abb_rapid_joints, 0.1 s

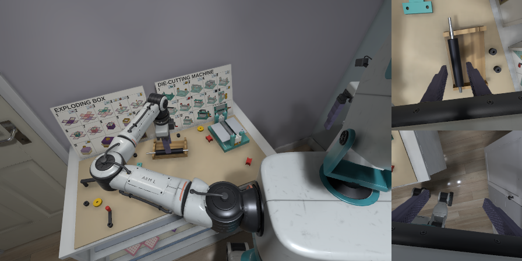R joints 122 51 -94 111 -63 102 -119, 380 -221 256, 0 0 -100, 2 -100 0, 128. L joints 90 76 -90 95 90 -90 -66, 436 459 74, 1 0 -100, 100 10 1, 45. Torso joints 346. Base. Camera -136 272 784, 68 6 -73, 3 -100 -6
T_ROB_R: MoveAbsJ [122.5,51.1,-94.0,110.8,-62.8,102.3,-119.1], vmax, fine, tool0;
T_ROB_R: g_MoveTo 128.0;
T_ROB_L: MoveAbsJ [90.2,76.0,-89.8,95.0,89.9,-90.1,-65.5], vmax, fine, tool0;
T_ROB_L: g_MoveTo 44.9;
Set_torso [345.7];
Set_base [0.0,0.0,0.0];

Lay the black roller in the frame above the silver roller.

T_ROB_L: MoveAbsJ [88.8,75.7,-90.3,94.4,89.6,-88.6,-65.7], vmax, fine, tool0;
